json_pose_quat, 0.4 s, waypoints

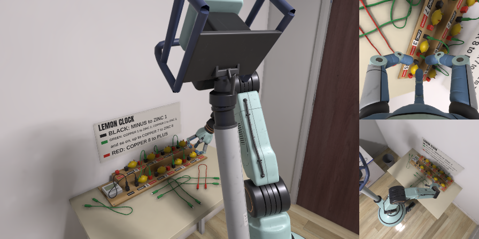R 459 -160 144, 49 28 -82, 87 -12 48, 28, tips 0 -22 133, 19 11 132, -19 11 133. Base. Camera -300 563 697, 72 -60 -34, -65 -76 -4
{"arm": {"position": [0.459, -0.160, 0.144], "rotation": [0.071, 0.690, 0.660, 0.288], "gripper": 0.028, "thumb": [0.000, -0.022, 0.133], "index": [0.019, 0.011, 0.132], "middle": [-0.019, 0.011, 0.133]}, "base": [0.000, 0.000, 0.000]}

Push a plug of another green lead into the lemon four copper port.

{"arm": {"position": [0.389, -0.088, 0.108], "rotation": [-0.114, 0.757, 0.626, 0.149], "thumb": [0.000, -0.021, 0.132], "index": [0.019, 0.012, 0.133]}}
